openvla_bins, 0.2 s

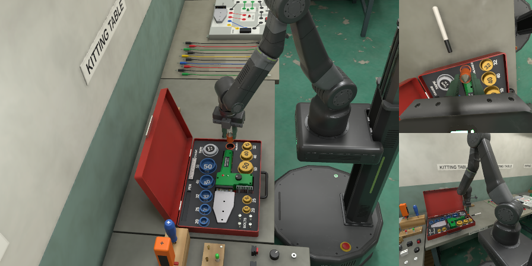R 116 7 1511, 9 68 72, 95 17 -28, 26. Base. Camera 1191, -9 -69 -72

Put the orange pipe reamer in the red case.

128 135 134 128 128 128 36 128 128 128
